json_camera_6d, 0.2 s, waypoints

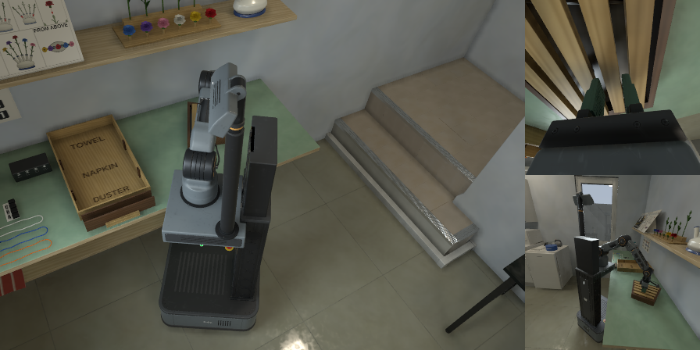R -215 -283 2098, -11 63 77, 99 -2 15, 30. Base. Camera 1534, 11 -63 -77
{"arm": {"position": [-0.215, -0.283, 2.098], "rotation": [-0.106, -0.778, 0.620, 0.989, -0.016, 0.148], "gripper": 0.030}, "base": [0.000, 0.000, 0.000]}

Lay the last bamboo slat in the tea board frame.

{"arm": {"position": [-0.211, -0.307, 2.066], "rotation": [-0.106, -0.778, 0.620, 0.989, -0.016, 0.148], "gripper": 0.030}, "base": [0.000, 0.000, 0.000]}
